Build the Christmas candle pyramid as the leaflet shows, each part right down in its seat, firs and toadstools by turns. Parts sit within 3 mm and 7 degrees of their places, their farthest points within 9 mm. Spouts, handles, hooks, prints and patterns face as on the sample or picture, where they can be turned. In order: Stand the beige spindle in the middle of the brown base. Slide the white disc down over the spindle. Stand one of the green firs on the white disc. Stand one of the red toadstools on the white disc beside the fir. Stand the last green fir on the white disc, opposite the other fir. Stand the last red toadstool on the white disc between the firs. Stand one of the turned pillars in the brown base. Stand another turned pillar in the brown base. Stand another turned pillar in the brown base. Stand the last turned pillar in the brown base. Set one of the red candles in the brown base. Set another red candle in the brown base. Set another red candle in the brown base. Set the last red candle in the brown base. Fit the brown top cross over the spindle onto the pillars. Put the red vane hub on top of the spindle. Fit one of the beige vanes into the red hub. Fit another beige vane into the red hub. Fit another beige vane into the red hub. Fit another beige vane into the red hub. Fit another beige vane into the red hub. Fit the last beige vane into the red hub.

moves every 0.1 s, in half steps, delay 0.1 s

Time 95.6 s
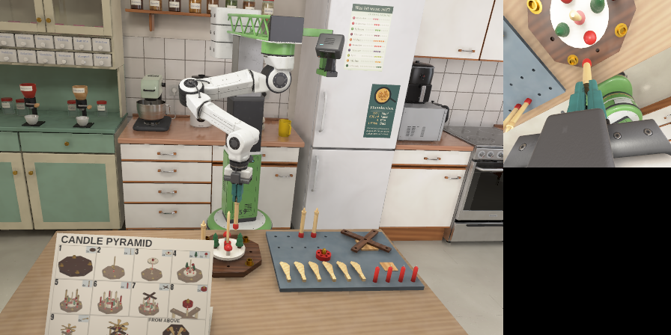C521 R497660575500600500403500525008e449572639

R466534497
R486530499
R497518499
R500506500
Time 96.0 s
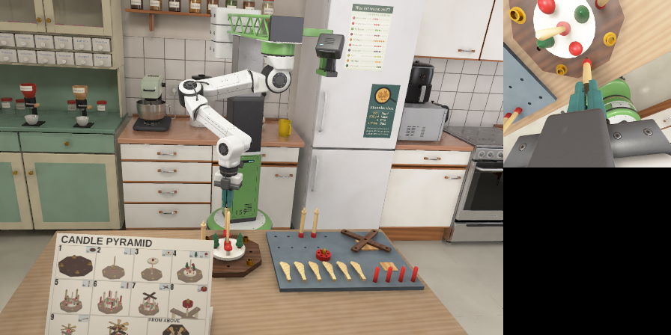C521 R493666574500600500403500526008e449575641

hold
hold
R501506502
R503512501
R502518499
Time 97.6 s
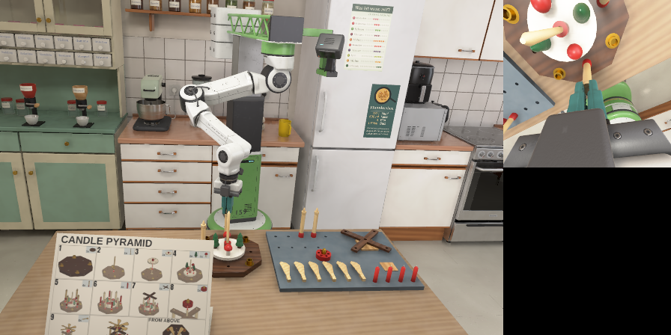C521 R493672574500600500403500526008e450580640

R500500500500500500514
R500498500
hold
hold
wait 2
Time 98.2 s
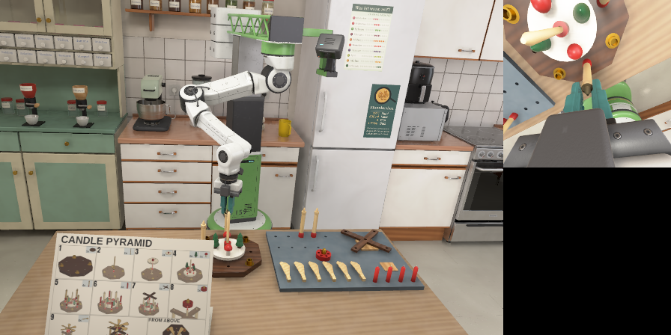C521 R493672574500600500403500526022e450580640

R500498500
R500486500
R503470501
R508448502e494464497
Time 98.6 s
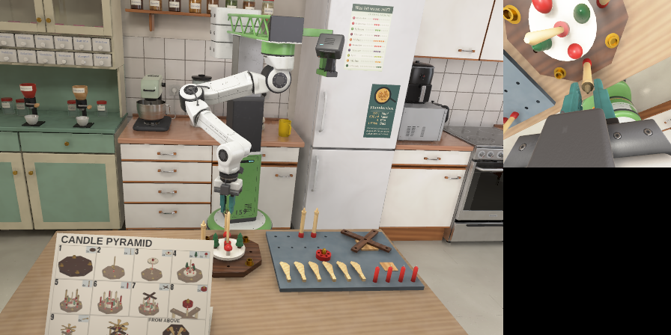C521 R493670574500600500403500526022e450579640

R518436503500498500503e493452492
R545444506500494500500e500468484
R574466508502490499500
R596486509502486499500
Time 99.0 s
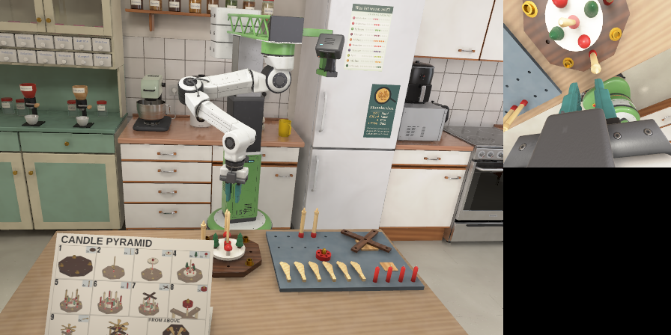C521 R500659575500600500403500523025e449572639

R607500512500484500500
R610506514500484500500e538522434
R612508513500486500500
R610506514500486500500
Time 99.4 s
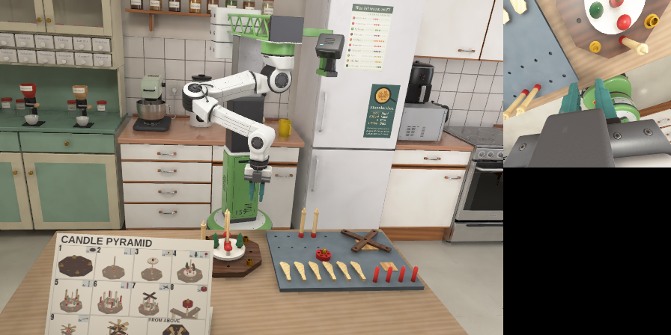C521 R526659578500600500401500511025e457576624

R612504518500484500500
R611504519500484500500e558530434
R610504522499486498500e566526434
R606502526499486498500e570526438
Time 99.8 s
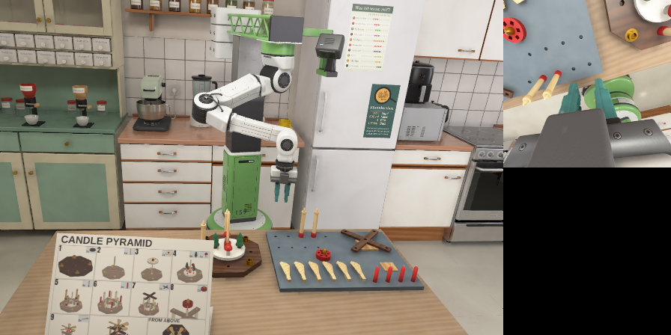C521 R549660582500600500400500500025e470583609

R600502532500486500500e572526444
R580512534500488500500e562528459
R558522531500492500500e546528476
R531528521
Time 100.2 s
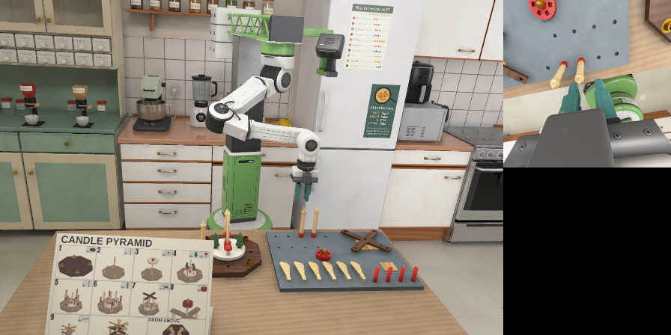C521 R567663589499600500400499491025e483589600

R514526508
R504516502
R501506502
hold
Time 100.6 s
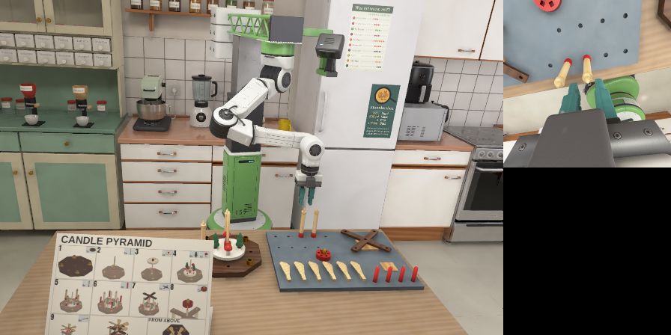C521 R569666590500600500400500491025e485592600

hold
R499506498
R499514498
R497524499
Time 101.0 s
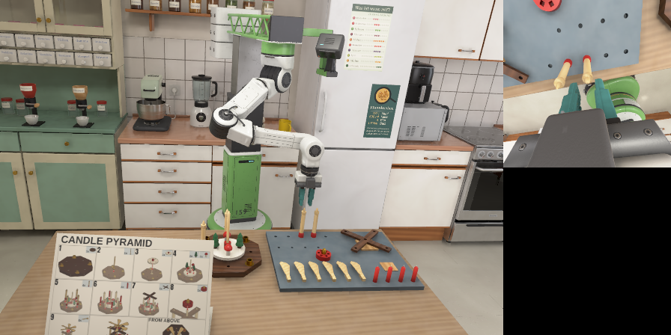C521 R569668590500600500400500491025e485593600

R498532501
R500528500
R500518500
R500508500
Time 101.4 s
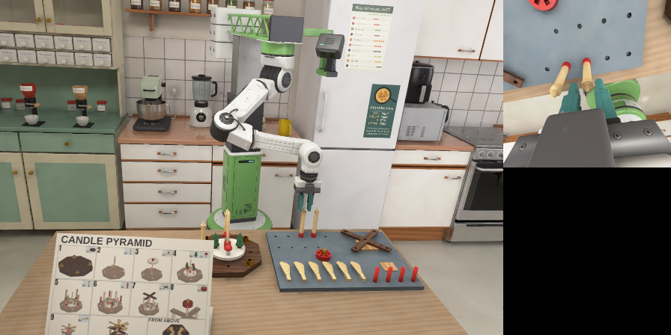C521 R568673590500600500400500491025e486596602

hold
hold
R500500500500500500475
hold
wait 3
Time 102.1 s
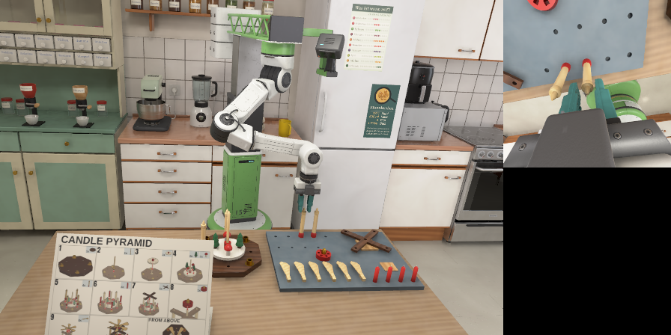C521 R568674590500600500400500491019e486596602

hold
hold
hold
R500498500
R500488500
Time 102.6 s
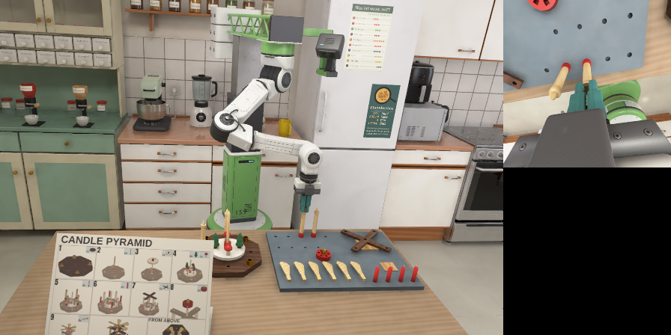C521 R568674590500600500400500491007e486596602

R498472501
R495450496e488468491
R490432487e482454489
R477430472e472448496
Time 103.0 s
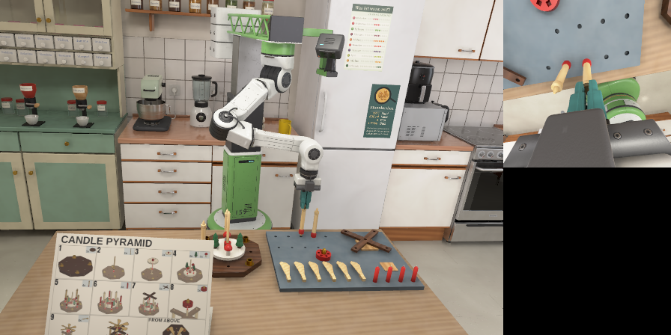C521 R568666589500600500400500491007e484590600

R461442453502502499500e468452505
R445466437e461456513
R434486427500502500500
R427498427498504501500
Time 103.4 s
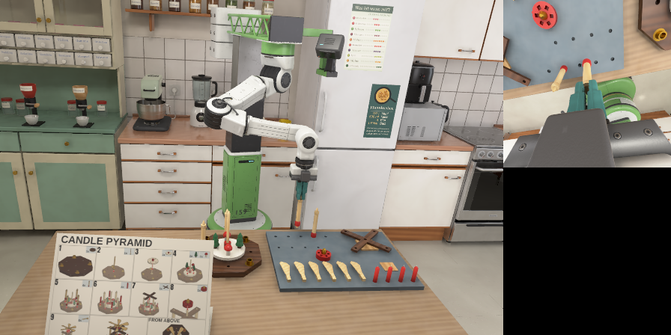C521 R558656578500600501400500492007e476581602

R424502429
R419502432500502500500
R417502433500504500500e474480520
R416502435e480478514
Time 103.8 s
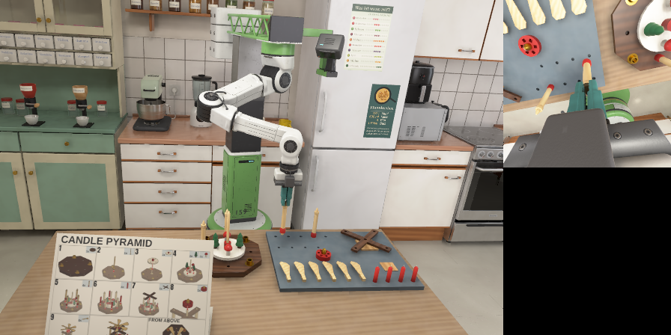C521 R542657563501600501400501494007e470577607

R416502435498504501500e481484516
R415502438e486490513
R415502438500504500500e491490508
R415502438e497494502
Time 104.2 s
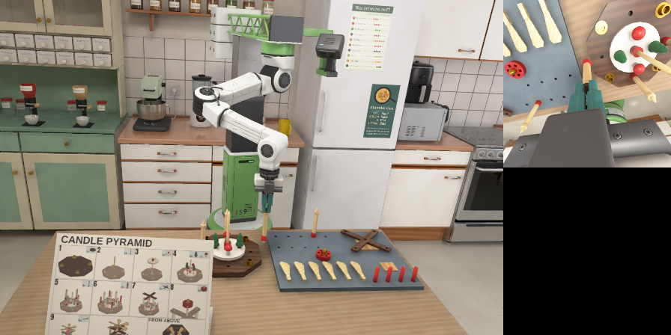C521 R526657551500600500400500497007e467575609

R415500438500504500500e498494501
R416502440e504498495
R421508444498502501500e508502491
R440524456498502501500
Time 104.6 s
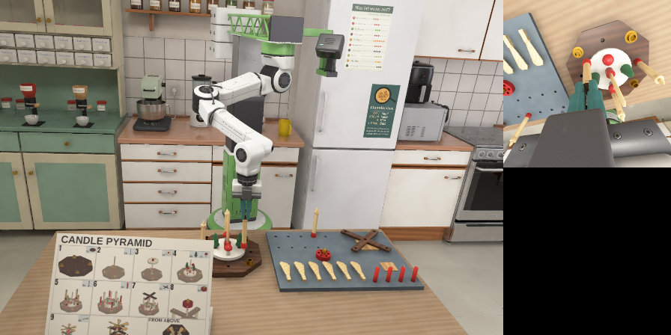C521 R505658536501600501400501499007e468574609

R460538470
R478538485
R491530496
R500516500
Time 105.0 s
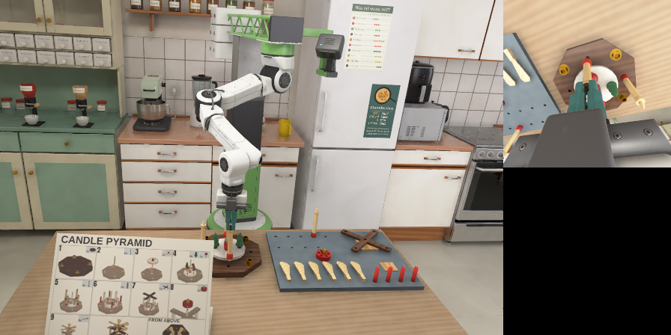C521 R497665530501600500400501500007e470579607

hold
hold
hold
R500506500
R500512500501500502500
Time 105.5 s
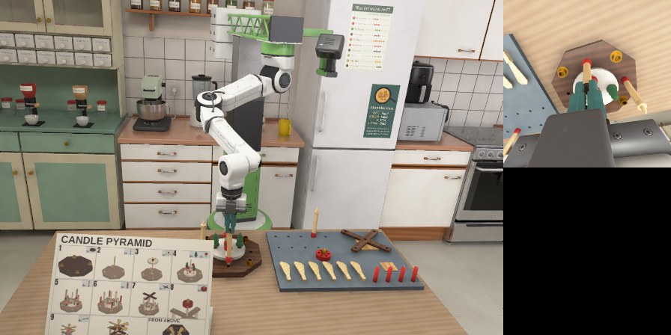C521 R498667530500600500400500500007e471580607

R500518500
R500518500
R500520500
R501520502
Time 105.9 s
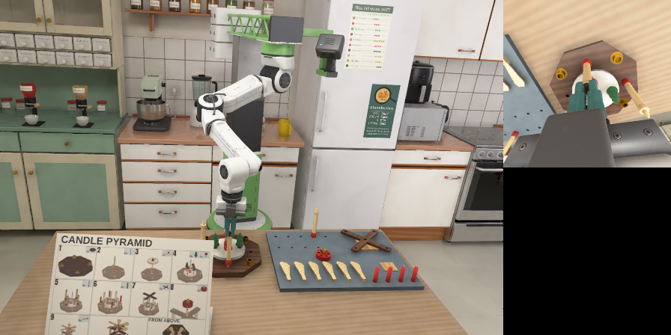C521 R498670530500600500400500500007e472582606

R500526504e504508500
R500528504
R500522504
hold
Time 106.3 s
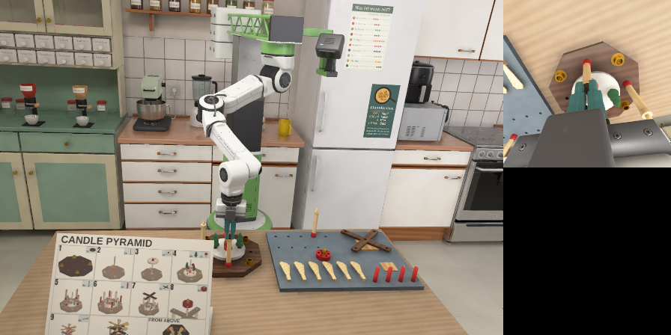C521 R498672530500600500400500500008e473582606

hold
R500514504
R501508502
R501504502
R501500502500500500514
hold
R500498500
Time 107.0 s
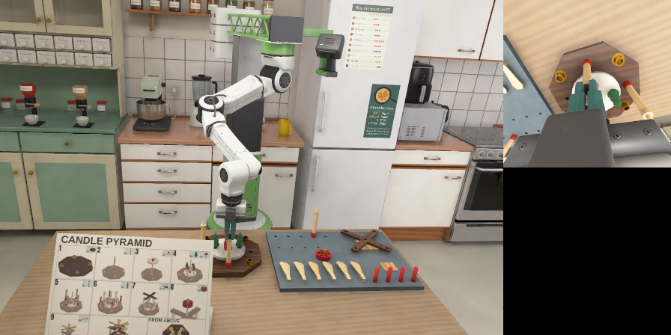C521 R498672530500600500400500500007e473582607

hold
hold
hold
R498498501
R498486501
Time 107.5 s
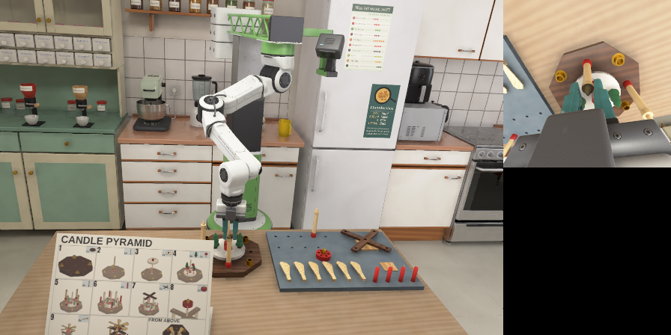C521 R498672530500600500400500500021e473582606

R501470502
R507446505
R519430510500500500503e481456507
R544438523e484462505
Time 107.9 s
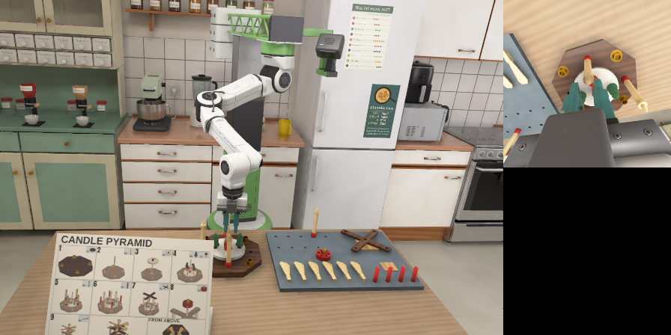C521 R499662531500600499400500500021e469576608

R568460537502498499500e490474503
R585482547502496499500
R594494554
R599502558500498500500
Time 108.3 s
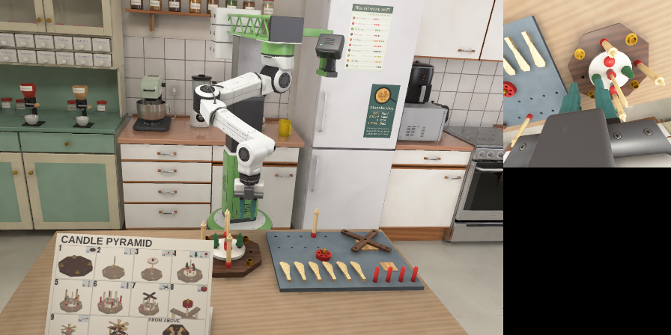C521 R516657541500600500400500498024e468574608

R597502559500496500500e515508486
R596504562e517508485
R595502563e520514483
R594502566502498499500e524516481
